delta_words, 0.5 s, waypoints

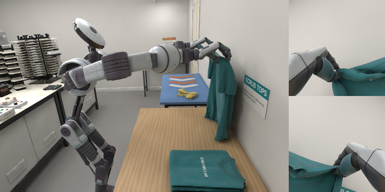R 459 208 1103, 82 58 0, 57 -80 -17, 0, tips 21 47 155, 29 65 156, 6 63 154. L 493 204 1437, 80 57 -18, -59 81 -5, 0, tips 20 -45 155, 29 -65 155, 3 -63 155. Base. Camera 763, -2 35 94, 100 7 0

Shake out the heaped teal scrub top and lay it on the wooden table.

R left 79 down 78 away 8 tipaway 2 ccw 2 tipleft 4t504541481i499472487m500490495 L left 79 down 78 away 9 tipnear 2 cw 2 tipleft 4 open 1t506458481i500525488m504514492 B500500500
